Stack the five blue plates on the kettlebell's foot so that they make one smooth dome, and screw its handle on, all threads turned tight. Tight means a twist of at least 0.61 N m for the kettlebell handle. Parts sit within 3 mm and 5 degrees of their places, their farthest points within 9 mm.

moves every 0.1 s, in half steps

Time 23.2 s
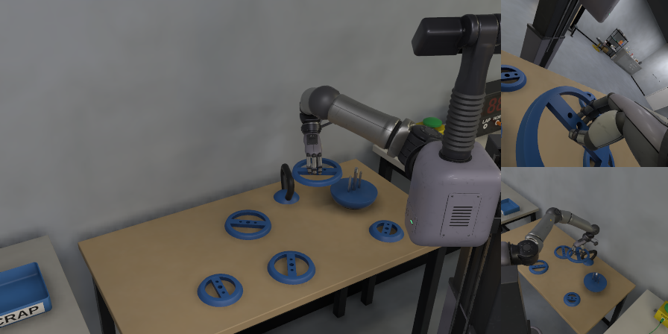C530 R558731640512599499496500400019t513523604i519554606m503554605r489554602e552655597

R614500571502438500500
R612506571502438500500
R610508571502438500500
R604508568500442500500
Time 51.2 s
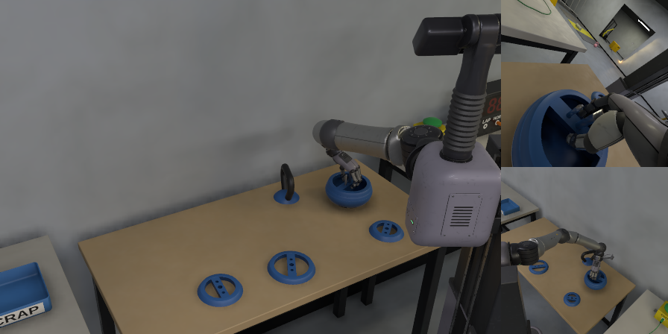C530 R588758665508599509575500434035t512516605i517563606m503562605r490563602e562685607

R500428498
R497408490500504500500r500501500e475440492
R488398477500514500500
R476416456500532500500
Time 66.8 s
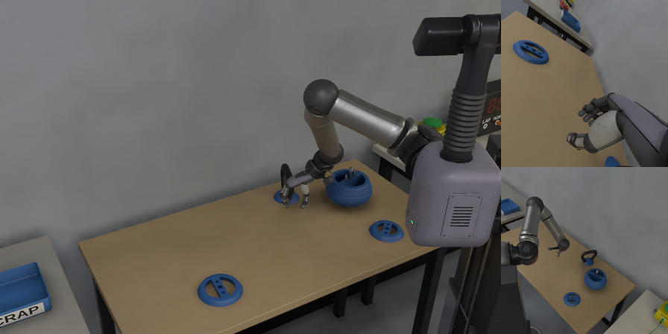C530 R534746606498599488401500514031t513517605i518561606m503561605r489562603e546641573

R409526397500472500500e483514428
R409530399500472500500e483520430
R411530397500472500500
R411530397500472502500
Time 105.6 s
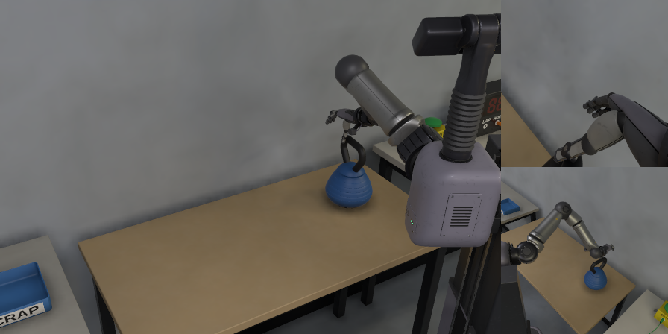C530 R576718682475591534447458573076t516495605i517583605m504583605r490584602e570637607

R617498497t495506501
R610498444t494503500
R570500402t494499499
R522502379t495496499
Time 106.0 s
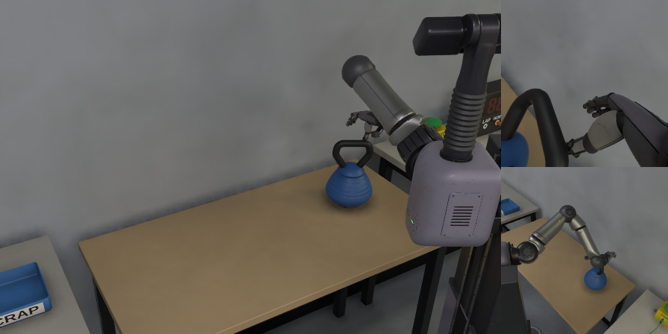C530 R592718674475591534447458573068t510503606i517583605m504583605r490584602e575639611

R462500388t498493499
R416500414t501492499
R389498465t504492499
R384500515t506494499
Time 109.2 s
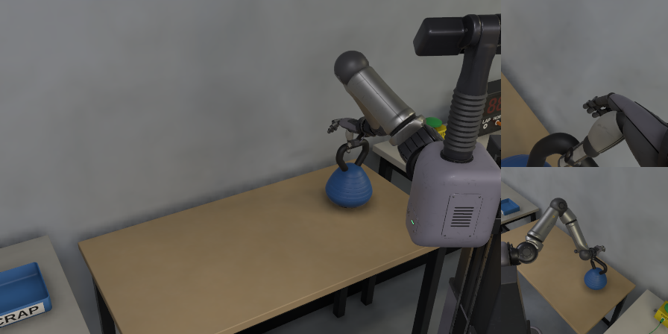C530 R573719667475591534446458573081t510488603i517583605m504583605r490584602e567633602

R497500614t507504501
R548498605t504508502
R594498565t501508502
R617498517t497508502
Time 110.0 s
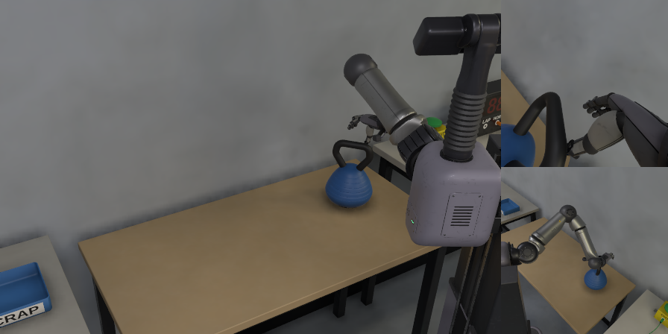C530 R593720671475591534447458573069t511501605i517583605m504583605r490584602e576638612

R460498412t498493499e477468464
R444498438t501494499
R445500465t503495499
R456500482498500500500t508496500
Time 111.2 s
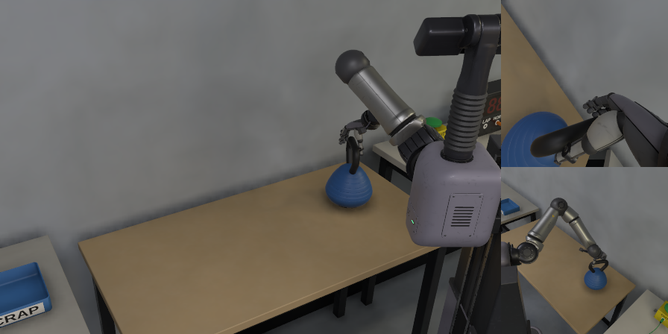C530 R585724663499600502440498580079t516492604i517583605m504583605r490585602e568632601

Rr499499500
Rt508506501
Rt506506501r499498500
Rt505506501r499498500
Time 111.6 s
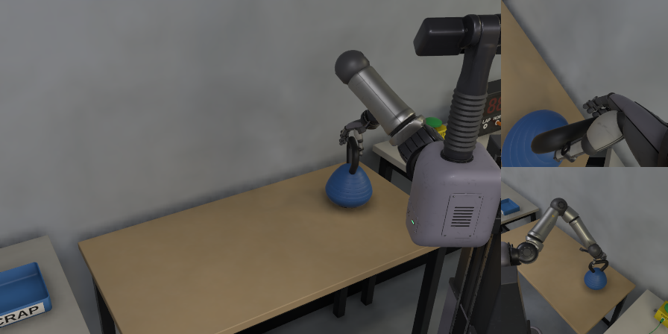C530 R586725663500600501440499580077t517494604i517583605m504583605r490585602e568633601

R496500500500510500500t504506501r498497501
R496500500500522500500t503507501
R496500502500534500500
R496500502500542500500t504507501
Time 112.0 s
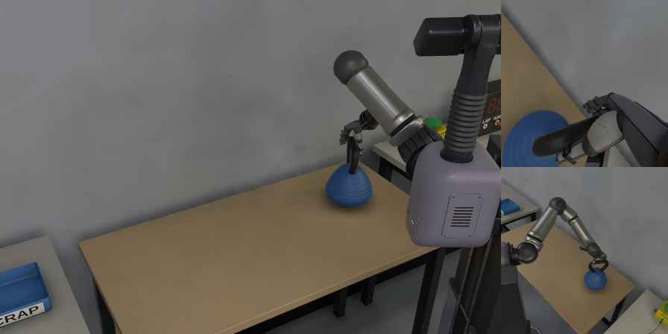C530 R585725663500600500449500586077t513493604i517583605m504583605r491586602e567632600

R496498504500546500500t505508502r498496501
R498500504500548500500r497495501
R498498504500548500500t508510502
R500500504500548500500r496494501
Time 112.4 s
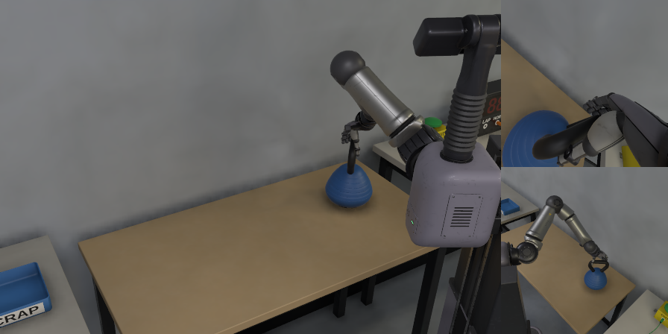C530 R585725664500600500471500596078t510493604i517583605m504583605r491586602e564631597

R500500504500546500500t509511502
R501500506500546500500r496493501
R502498504500546500500t511512502
R502498504500546500500t509512502r496493501
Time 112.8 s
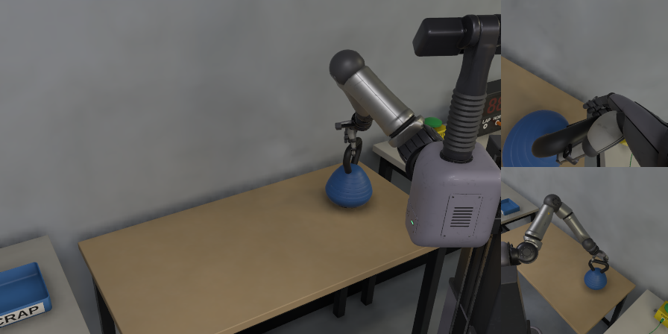C530 R585725664500600500495500600077t513494604i517583605m504583605r491585602e563630594

R500498504500546500500r496493501
R502498504500548500500t508512502
R502498504502548500500r495493501
R504498504502548500500t510513502r495492501
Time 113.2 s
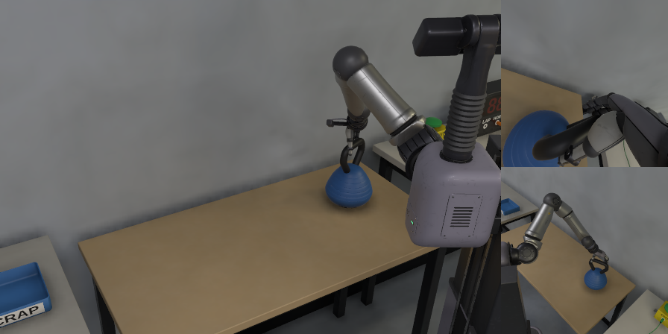C530 R584725665500600500519500598078t509493604i517583605m504583605r492585602e565627594

R504498502500544500500t512514503
R506500503500536500500t514515503r494491501
R506500501500528500500t515516503
R504500500500522500500t513515502r494491501
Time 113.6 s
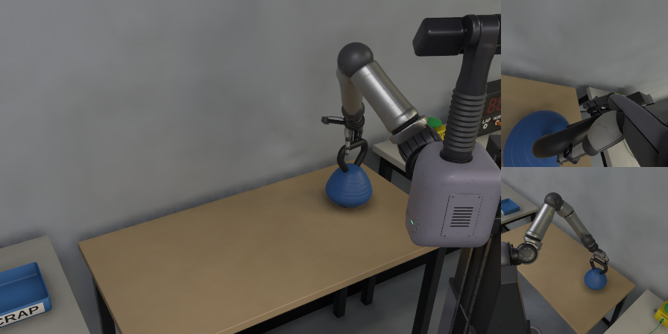C530 R584725666500600500535500594077t512494604i517583605m504583605r490585602e568625595

R504498500500520500500t512516502r494490501
R504500500500520500500
R504500500500526500500
R506500503500534500500t512516502
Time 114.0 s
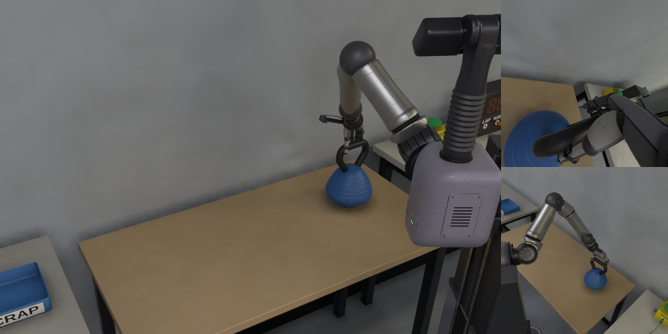C530 R584725666499600500544501590077t512494604i517583605m504583605r490585602e570624596

R506500503500538500500
R506498501502534498500r495489501
R506498501502528498500t513517502e507502509
R506498501500524498500t515517502r494488502
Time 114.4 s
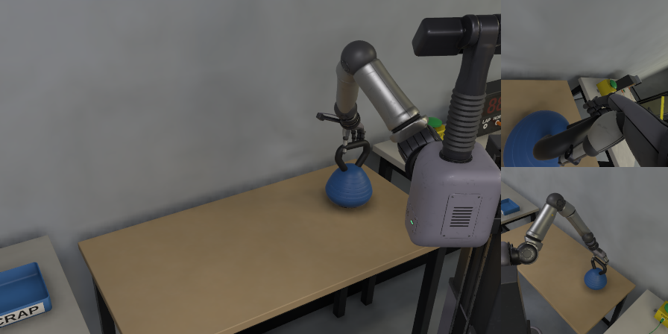C530 R584725666500600500556500583077t509494604i517583605m504583605r491585601e571624597

R506500501500522500500
R502498498500496500500t517518502r493487502
hold
Rt518518502r493486501
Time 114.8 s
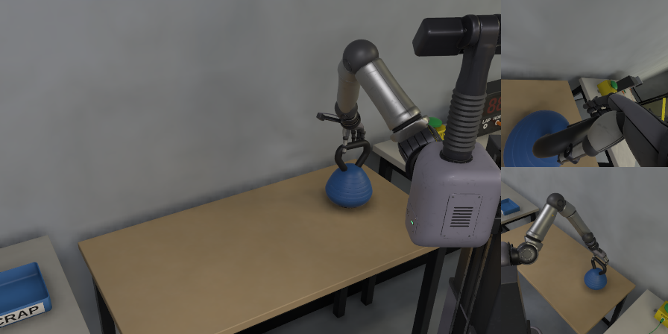C530 R584725666500600500553500585076t512495604i517583605m504583605r489585602e572624597

Rt516518501
hold
R502498498502502500500t516511502i500506499m500506500r494493502
R502500496502488500500t516510502r494494503
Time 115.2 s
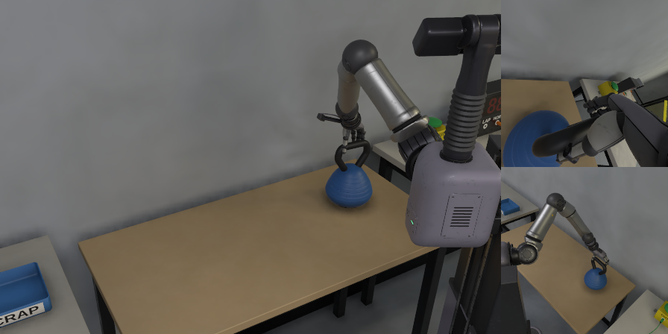C530 R585725666500600500551500586081t514494604i517587605m504587605r488584603e572624597

R503500494502474500500t516510502r494495503
R503496494500466500500t514509502r495496502
R501488494500466500500t510508501r495498501
R500470496500472500500t508505500r498500500
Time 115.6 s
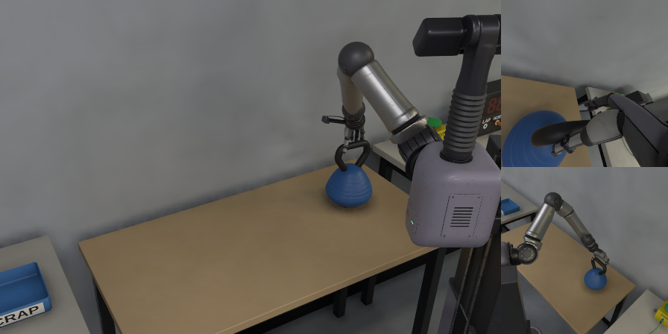C530 R585724665500600500533500594080t524497605i517589604m504589605r483583605e569625594

R498446498500480500500t502503500r500501500
R498420498500490500500t502500500r501504499
R500408496t496496499r504506498
R502408496t489492498r505505498
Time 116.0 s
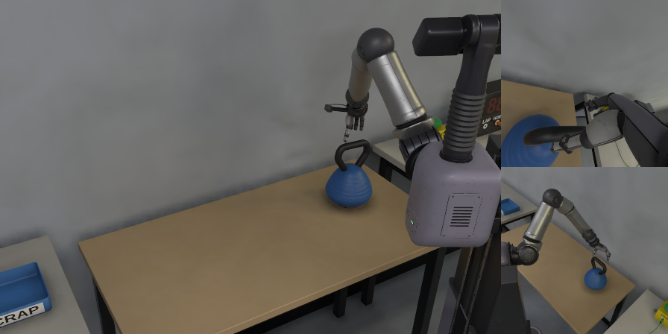C530 R585711665500600500527500596080t524496605i517589604m504589605r486588603e580615591

R502424496t488492498r505503498
R500452498
Rt496497499r501501500
Rr500501500
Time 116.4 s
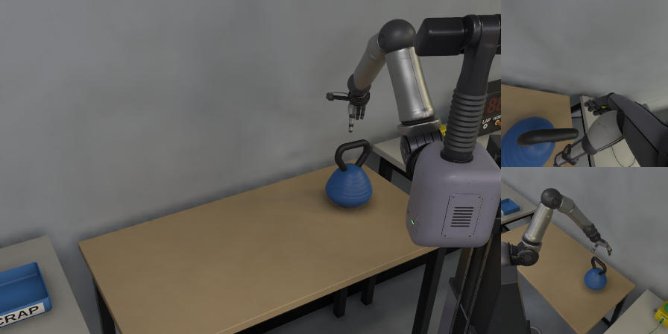C530 R585704665500600500527500596081t513490603i517589604m504589605r490590602e591608589

hold
hold
hold
hold
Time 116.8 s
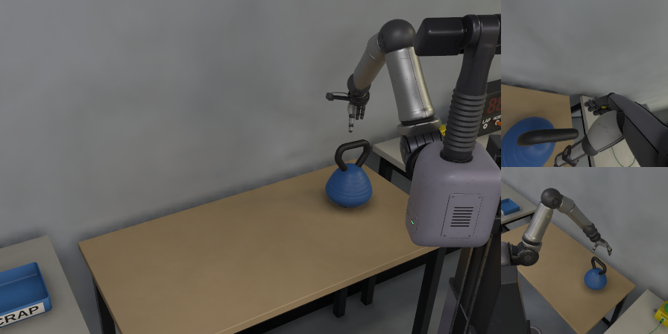C530 R585704665500600500527500596081t513489603i517589604m504589605r490590602e591608589

hold
hold
hold
hold
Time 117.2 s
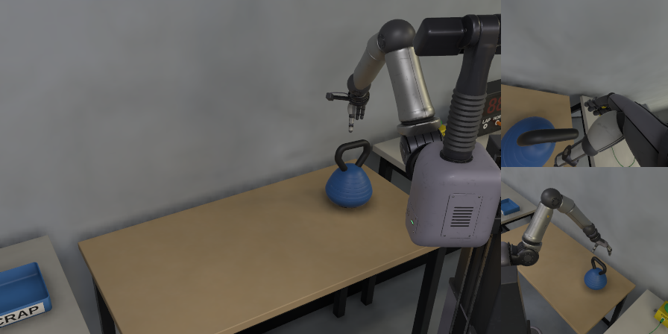C530 R585704665500600500527500596081t513489603i517589604m504589605r490590602e591608589

hold
hold
hold
hold
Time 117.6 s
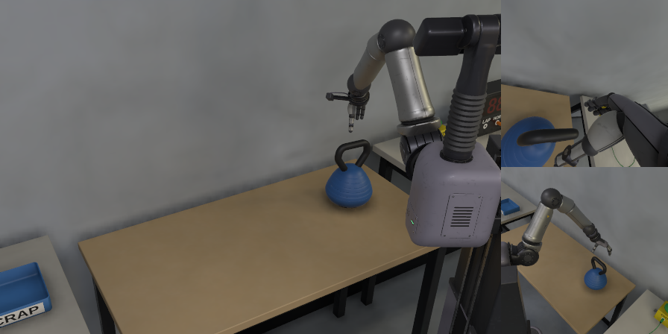C530 R585704665500600500527500596081t513489603i517589604m504589605r490590602e591608589

hold
hold
hold
hold
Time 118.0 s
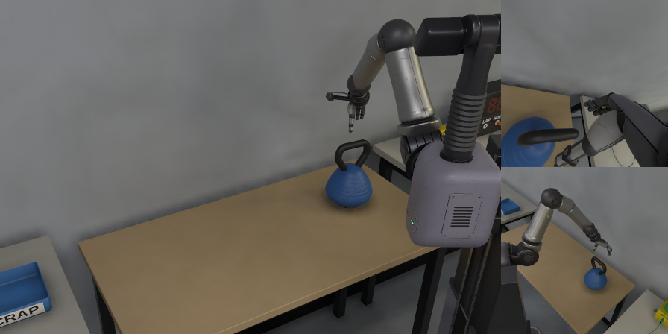C530 R585704665500600500527500596081t513489603i517589604m504589605r490590602e591608589

done
